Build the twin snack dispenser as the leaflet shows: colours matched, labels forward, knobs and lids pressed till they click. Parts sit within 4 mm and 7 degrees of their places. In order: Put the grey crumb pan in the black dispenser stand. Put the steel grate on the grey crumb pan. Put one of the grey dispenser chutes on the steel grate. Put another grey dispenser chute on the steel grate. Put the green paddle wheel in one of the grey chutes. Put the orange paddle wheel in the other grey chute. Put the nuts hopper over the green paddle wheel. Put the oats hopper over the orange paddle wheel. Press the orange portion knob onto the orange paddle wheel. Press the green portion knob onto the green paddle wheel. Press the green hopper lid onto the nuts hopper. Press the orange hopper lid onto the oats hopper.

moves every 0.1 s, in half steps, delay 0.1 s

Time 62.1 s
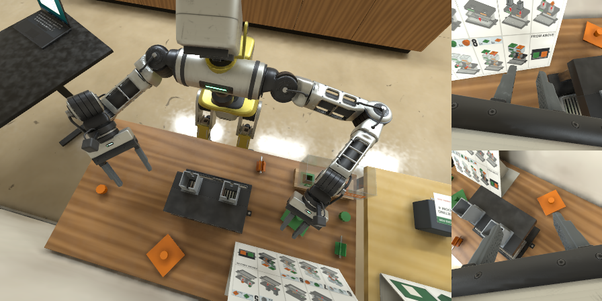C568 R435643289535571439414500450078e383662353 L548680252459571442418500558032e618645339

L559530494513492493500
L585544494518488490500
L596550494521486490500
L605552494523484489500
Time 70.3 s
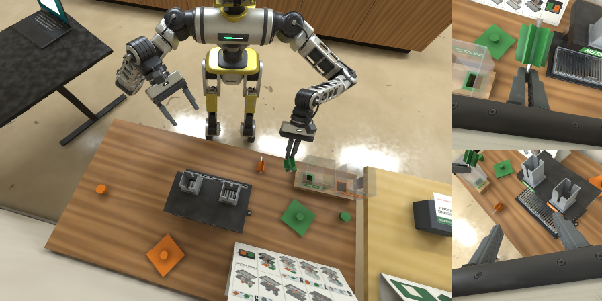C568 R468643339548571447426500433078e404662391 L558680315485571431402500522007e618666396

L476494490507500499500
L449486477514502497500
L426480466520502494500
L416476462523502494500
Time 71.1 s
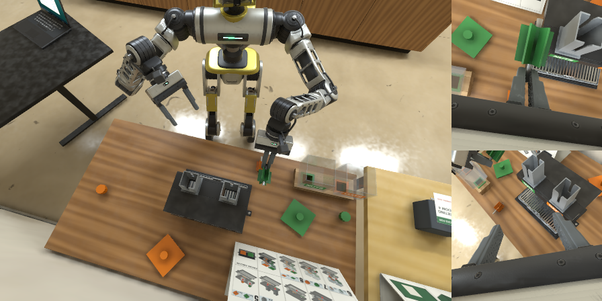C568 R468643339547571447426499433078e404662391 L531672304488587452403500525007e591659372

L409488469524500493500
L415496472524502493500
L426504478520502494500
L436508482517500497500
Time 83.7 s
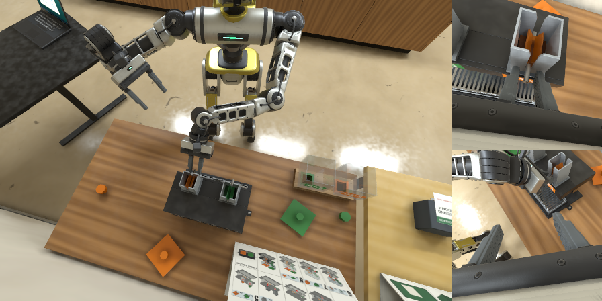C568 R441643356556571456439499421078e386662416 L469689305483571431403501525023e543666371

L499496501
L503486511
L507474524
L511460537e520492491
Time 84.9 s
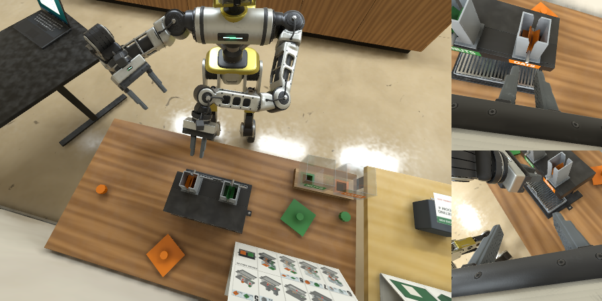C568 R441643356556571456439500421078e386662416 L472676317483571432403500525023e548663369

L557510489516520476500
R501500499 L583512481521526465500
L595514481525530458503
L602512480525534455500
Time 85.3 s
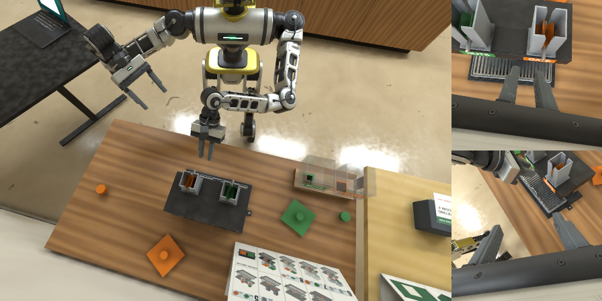C568 R441643356556571456439499421078e386662416 L483678315486579440408512537023e554661368

L606510479525534455504
L607512477525534455500
L606512476527534456500
L605514472525536458500
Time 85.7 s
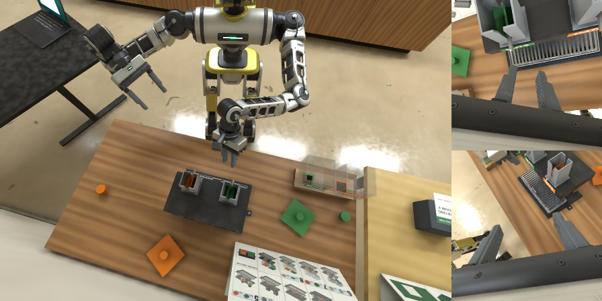C568 R441643356556571456439499421078e386662416 L505680311502591458428531562030e564655366

L605514469524536459504
L606512467523536460500
L606510467521534459500
L606508470523534460500e514472497
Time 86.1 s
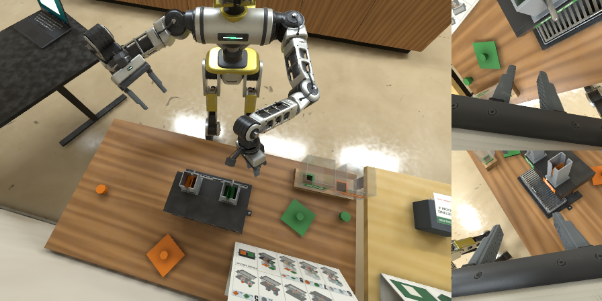C568 R441643355556571456439500421078e386662416 L527683304521594472457535583034e569649365

L607504469524534459500e510472499
L609500473525532458500e506478500
L609498479527532456500
L609498487528532458500
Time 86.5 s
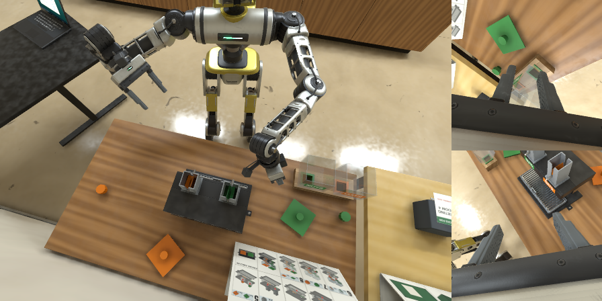C568 R441643355556571456439500421078e386662416 L551684298543588480489527596034e571644365

L606500496528532458500
L592504504524530462500
L571506511518524470500
L538504510511514483500
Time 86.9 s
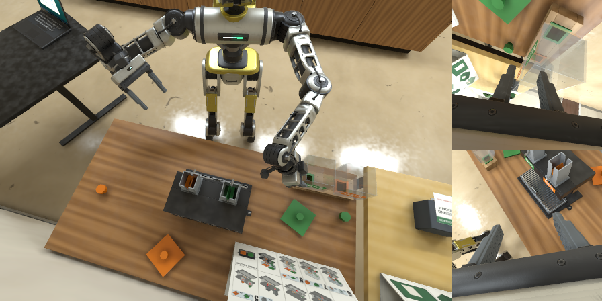C568 R441644355556571456439500421078e386662416 L573684297564575484517506598034e577643366

L513502504
hold
hold
L516514496
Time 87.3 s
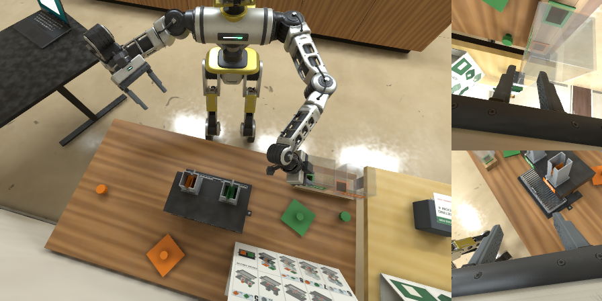C568 R441644355556571456439500421078e386662416 L578685298569571484523500597034e581644366

L531530491
L541538490
L538538490499500499500
L534536491
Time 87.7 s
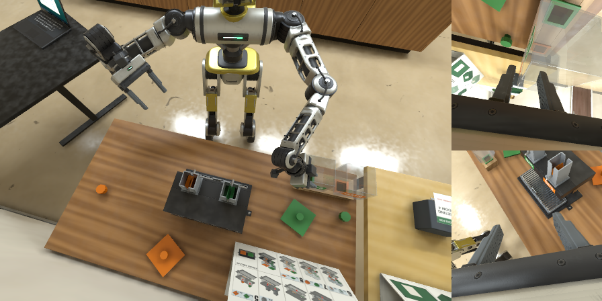C568 R441643355556571456439500421078e386662416 L583690296569571484523500597034e582646367

L530532493
L525524494
L518518496
hold
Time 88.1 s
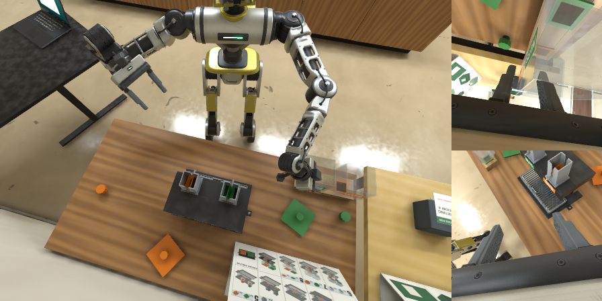C568 R441643355556571456439499421078e386662416 L589696295569570484523500597034e584650368

L501502499
hold
L500500500500500500466
hold
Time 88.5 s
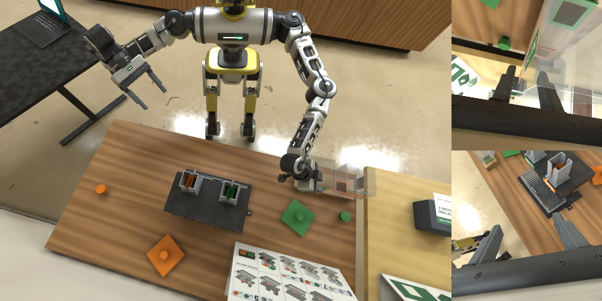C568 R441643355556571456439499421078e386662416 L591698294569570484523500597034e584650368

hold
hold
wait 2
L500476500
L499456501500502500500
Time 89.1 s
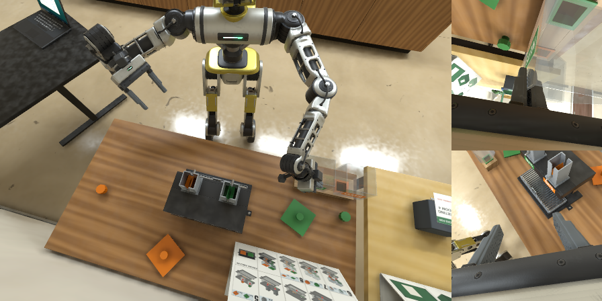C568 R441643356556571456439499421078e386662416 L591698295569570484523500597003e584650368

L494450503500510500500e521470501
L486462506501520501500
L479474510501534501500
L472480514501546501500
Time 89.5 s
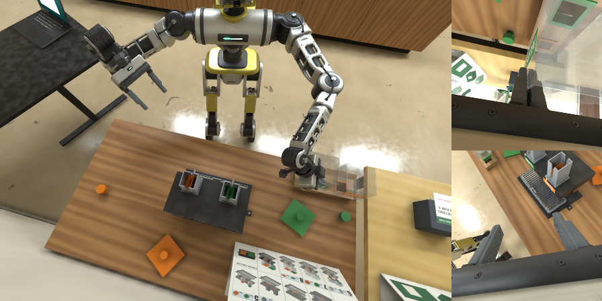C568 R441644355556571456439499421078e386662416 L590690295568570480528501596003e589645369

L468486516503550500500
L465488516503550500500
L463488520501552501500
L465488521501552501500
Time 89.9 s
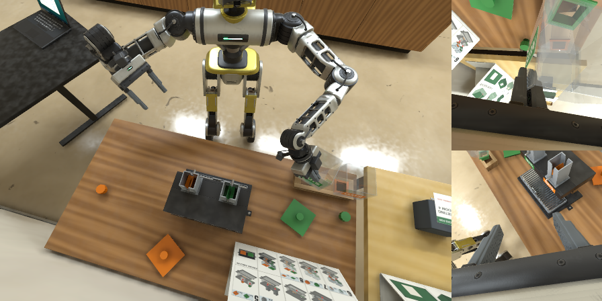C568 R441643355556571456439500421078e386662416 L582686298555571457562500579003e601643375

L463486523501552501500
L460486523500552500500
L460486526500550500500e538486532
L459486527500550500500
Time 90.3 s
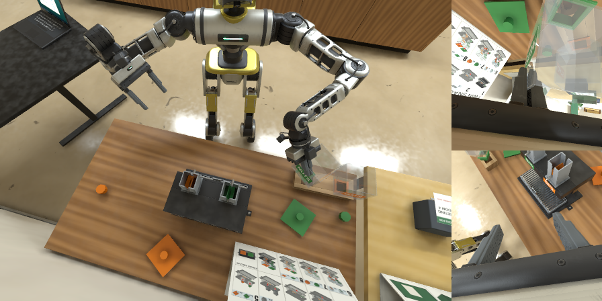C568 R441643355556571456439500421078e386662416 L574683303534572439587501549003e612642382

L459486527499552499500
L459488530499552499500
L459488533499552499500
L459490533499550499500
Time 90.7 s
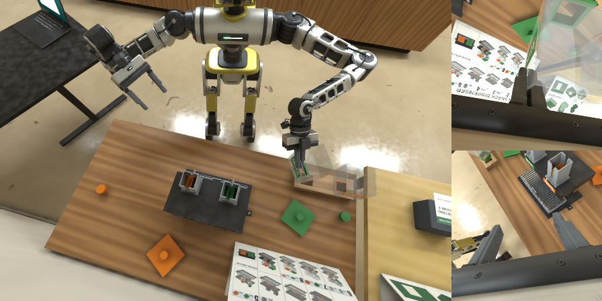C568 R441644355556571456439500421078e386662416 L566681309509571430599501513003e619641390

L465492530499544499500
L473494524500534500500
L484496516500520500500
hold
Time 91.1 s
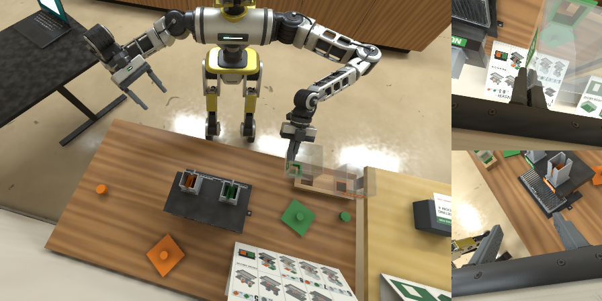C568 R441643355556571456439500421078e386662416 L558679315486571430598500481003e624641396

hold
hold
B505500500
B516500500
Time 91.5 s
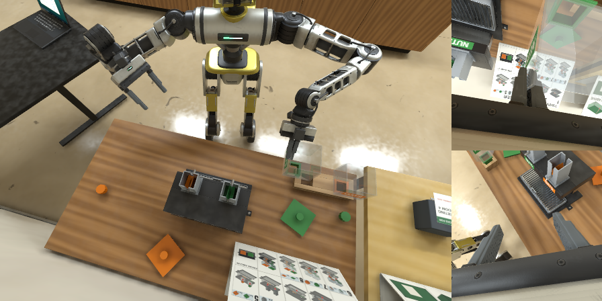C568 R441643355556571456439499421078e386662416 L557679316484570431598501478003e624641397

B532500500
B546500499
B553500499
B553500499
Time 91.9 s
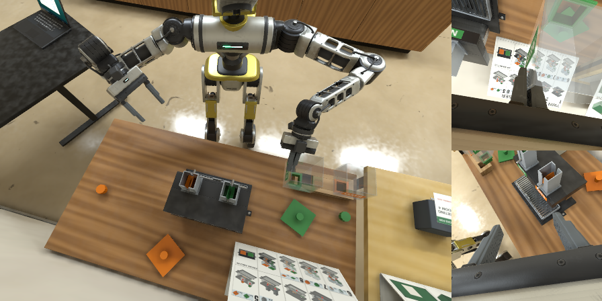C568 R440643341555571456438499421078e385662405 L557679301484570431598501478003e624641385

L500498500499500499500 B546500500
B533500500
B517500500
hold
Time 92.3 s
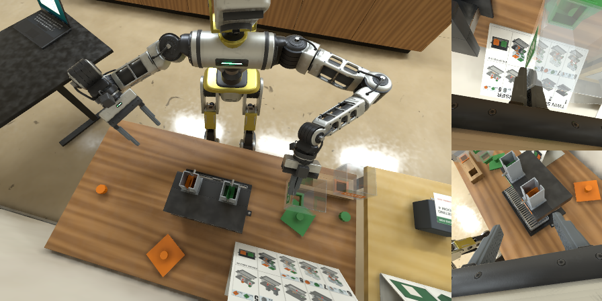C568 R439644323555571456438500421078e384662385 L556679282484571431598500478003e623641365

hold
L500498503
hold
hold
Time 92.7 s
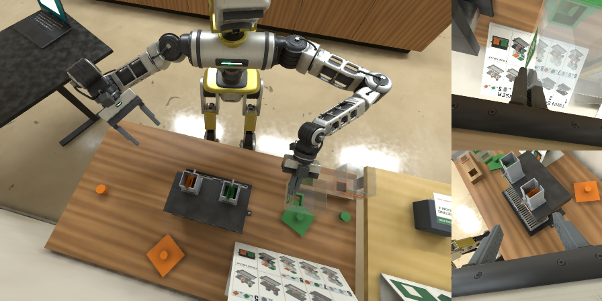C568 R439643323555571456438500421078e384662384 L556679283484570431598500478003e623641364

hold
L492490506486502506500
L482480510473506513500
L475472514463514517500
L469466514456518518500
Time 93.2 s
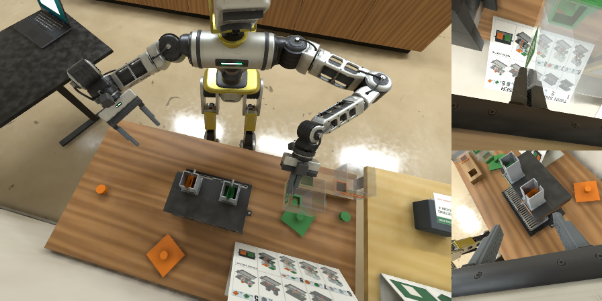C568 R439644323555571456438500421078e384662384 L554677284480562425597502476003e624642366

L468462516456524518500
L468458516459528516500
L470456516459534513500
L470458518462538513500
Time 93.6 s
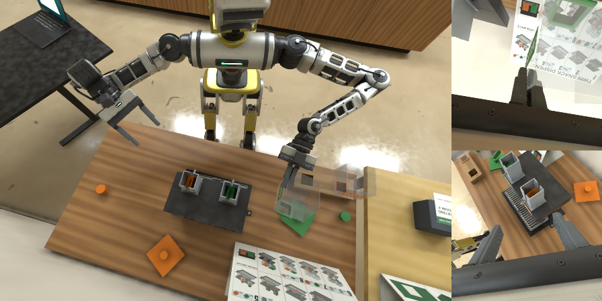C568 R439643323555571456438500421078e384662384 L547670287459533415591505458003e629646375

L472456520467540510500
L470452521470544507500
L469448520473546504500
L469448517479548501500
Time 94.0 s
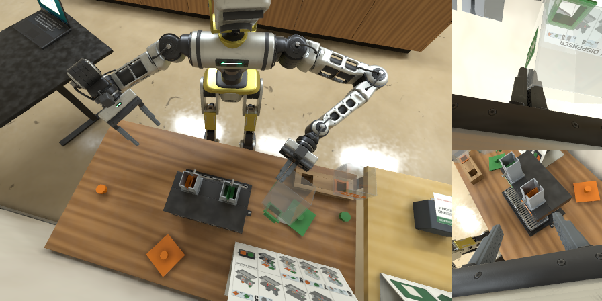C568 R439643323556571456438500421078e384662384 L540660291433508426574499432003e631650380

L468444516483550497500
L465444516486552492500
L463450514493550484500e476478445
L462454510497546477500
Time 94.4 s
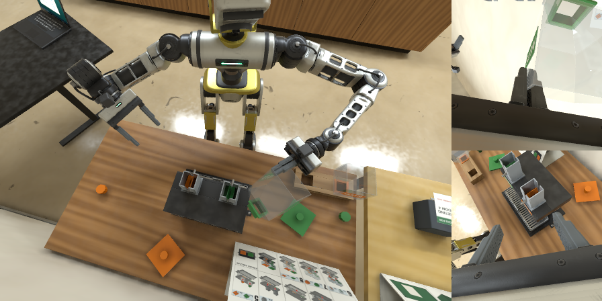C568 R439644323555571456438500421078e384662384 L534649294410502456544488411003e629649375

L459462507501542470500
L459468507504538467500
L458476509506536466500
L455482509504534465500
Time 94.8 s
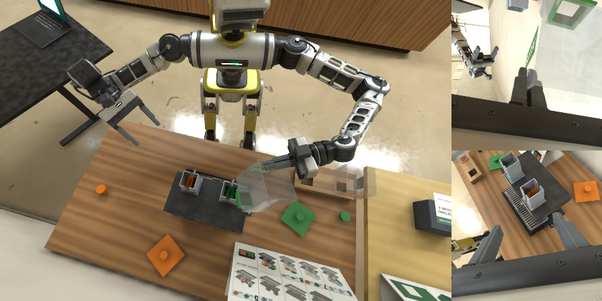C568 R439643323555571456438499421078e384662384 L525641296404523487510485402003e621641361

L452488509503530463500
L451490510503526463500
L448494510503522463500
L445498507501518465500
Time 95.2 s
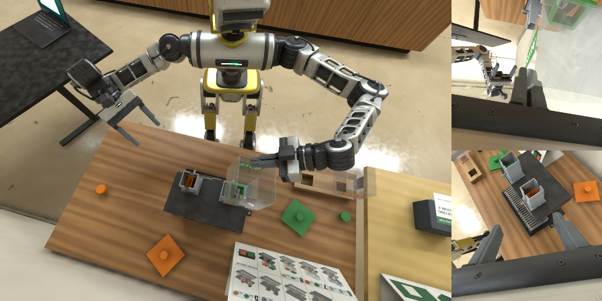C568 R439644323555571456438499421078e384662384 L516638298413548510484490402003e606630348

L446502506501510465500
L455504506503502469500
L475502503501500482500
L492500500
